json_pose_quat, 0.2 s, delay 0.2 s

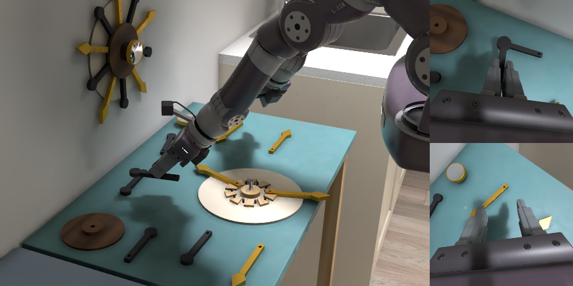R 486 -326 924, 47 -45 -76, -71 -71 -2, 52. L 600 43 897, 68 7 -73, 10 -100 0, 11. Base. Camera 121 1124 1550, 28 -85 -45, -95 -31 1
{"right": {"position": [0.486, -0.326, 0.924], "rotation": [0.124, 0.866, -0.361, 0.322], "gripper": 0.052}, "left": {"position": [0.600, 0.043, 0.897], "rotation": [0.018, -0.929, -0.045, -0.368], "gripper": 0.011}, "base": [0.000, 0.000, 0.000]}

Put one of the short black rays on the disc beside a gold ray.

{"right": {"position": [0.486, -0.325, 0.924]}, "left": {"position": [0.511, -0.011, 0.892], "rotation": [0.033, -0.927, -0.082, -0.365], "gripper": 0.000}}
